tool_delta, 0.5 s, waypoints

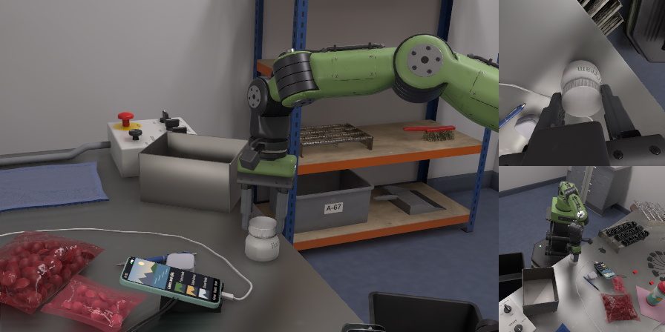R 37 458 928, -3 99 -13, 98 1 -20, 49. Camera 1271, 1 35 94, 100 -3 0

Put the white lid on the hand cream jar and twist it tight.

R499500511503499526490
